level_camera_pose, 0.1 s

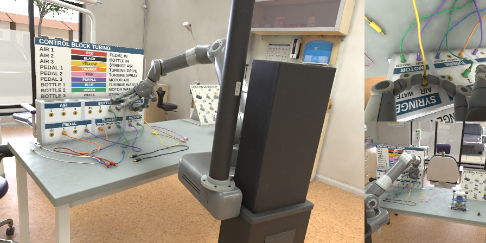R -244 302 1411, -47 87 14, -67 -25 -70, 5, tips 0 -16 158, 30 120 161, 0 12 161, -30 127 155. Base. Camera 1283, 2 24 97, 100 -10 0
R439576603453587514433475430005t500500500i500500500m500500500r500500500 B500500500

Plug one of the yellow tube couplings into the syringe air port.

R437575605453587514431474432000t500516490i500500501m500474481r500499501
